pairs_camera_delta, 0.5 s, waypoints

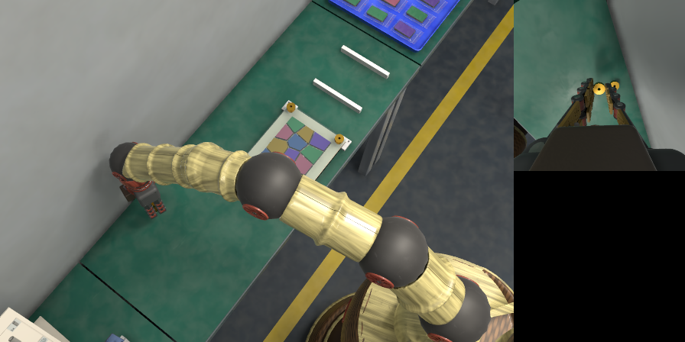R -263 87 1544, 3 39 92, -53 -78 34, 24. Base. Camera 1520, -3 -39 -92

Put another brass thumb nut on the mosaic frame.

position x=+130 y=-48 z=+16 rotation rx=-1.9 ry=-20.3 rz=-49.2 grip=-4 | base forward=+0 left=+1 turn_left=+0.0
